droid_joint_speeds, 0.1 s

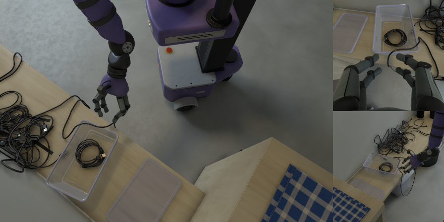R joints -22 55 29 134 9 -45 56, 363 386 109, 36 56 -74, 84 -54 0, 37, tips 18 -28 147, 18 25 147, -18 25 147, -18 -25 147. Torso joints 346. Camera 215 653 787, -7 -34 -94, -99 17 1

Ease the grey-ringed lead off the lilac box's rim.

[-0.01, 0.11, -0.02, 0.00, -0.04, -0.11, -0.01, 0.74, 0.000, 0.000, 0.000, 0.000, 0.054, 0.013, 0.000, 0.053, 0.008, 0.000, -0.060, 0.013, -0.001]
